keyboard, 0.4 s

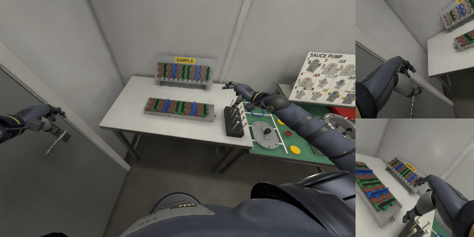R 274 436 482, -28 85 44, -29 -51 81, 96, tips 15 -12 123, 24 105 124, 6 106 125, -10 40 66, -21 39 60. L -451 377 273, -5 97 26, 19 26 -95, 29, tips 15 -17 125, 15 -77 125, 6 -44 74, -10 -40 66, -22 -39 60. Base. Head -11 52. Camera 664, 0 79 62, 100 0 0

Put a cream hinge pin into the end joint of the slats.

R> d29 r7 s24 k12 e3 l3 L> x1
